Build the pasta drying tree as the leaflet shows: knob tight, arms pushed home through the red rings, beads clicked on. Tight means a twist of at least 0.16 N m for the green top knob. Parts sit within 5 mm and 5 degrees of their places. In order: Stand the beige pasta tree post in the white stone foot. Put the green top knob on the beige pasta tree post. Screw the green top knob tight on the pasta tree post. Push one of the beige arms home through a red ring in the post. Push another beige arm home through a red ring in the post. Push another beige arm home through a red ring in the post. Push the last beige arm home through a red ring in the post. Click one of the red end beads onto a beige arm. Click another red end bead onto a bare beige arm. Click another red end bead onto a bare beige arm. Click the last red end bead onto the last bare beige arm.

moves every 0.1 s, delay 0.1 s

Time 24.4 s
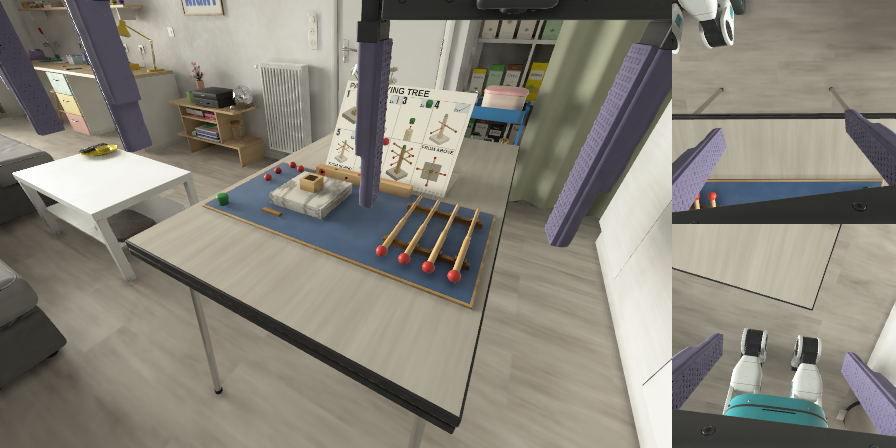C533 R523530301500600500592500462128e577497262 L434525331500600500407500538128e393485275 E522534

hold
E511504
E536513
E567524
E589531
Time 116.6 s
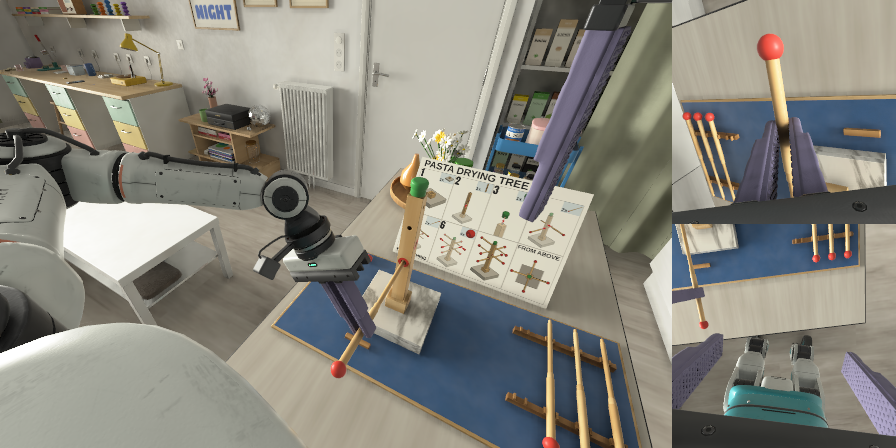C535 R549530287500600500570500429128e584496229 L512610327544587477426550545012e409538333 E545536

L509500514
L512500519
L513500523
L514500524
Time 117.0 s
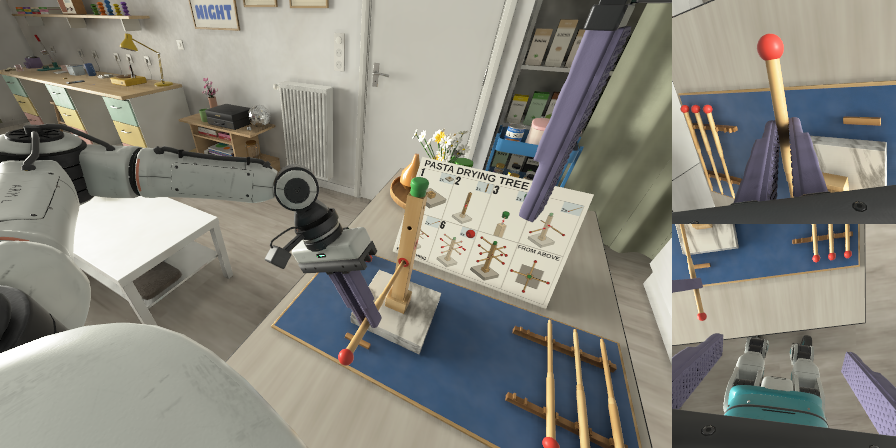C535 R549530287500600500570500429128e584496229 L516610333544587477426550545012e413538336 E545536

L514500524
L514500524e518496508
L515500524e519495508
L515499524
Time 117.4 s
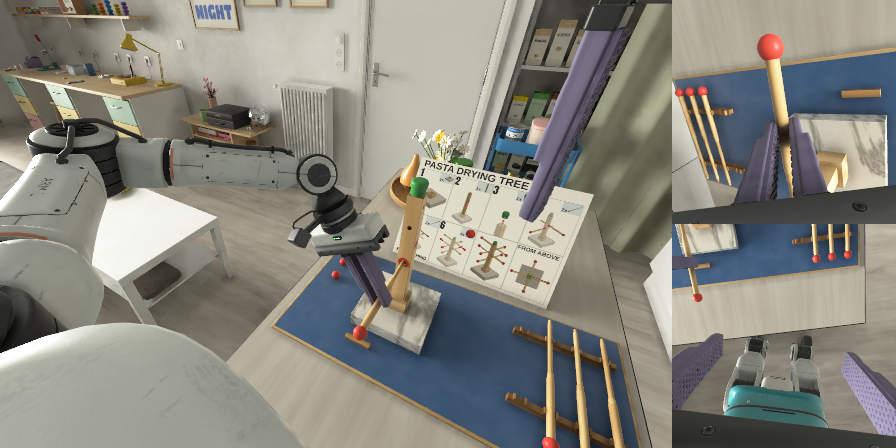C535 R549530287500600500570500429128e584496229 L522610344544587476426550545012e421537340 E545536

L513499523
L512500520
L509500515
L507500512
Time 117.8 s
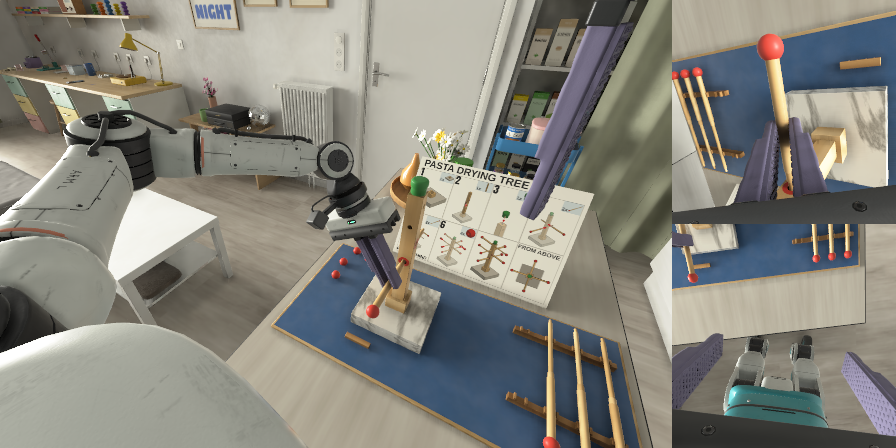C535 R549530287500600500570500429128e584496229 L528609354544587476426550545012e430536343 E545536

L505500509
L504500507
L503500505
L502500503
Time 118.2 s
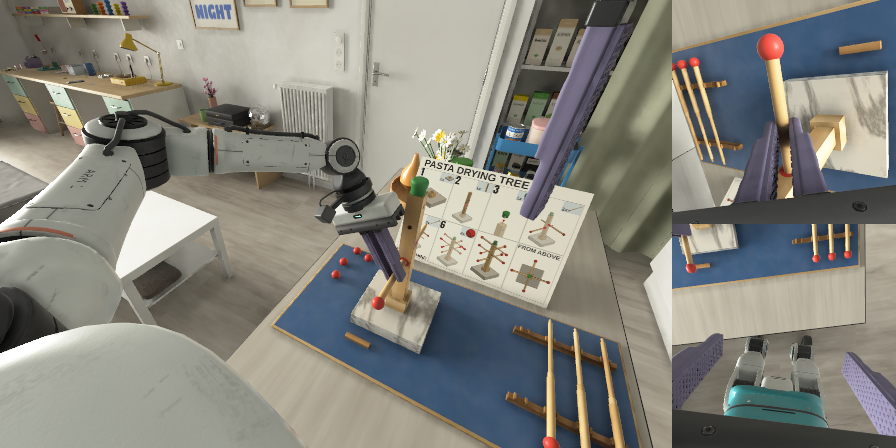C535 R549530287500600500570500429128e584496229 L531609358544587477426550545012e433537344 E545536

L501500502
hold
hold
L500500502501500500518
hold
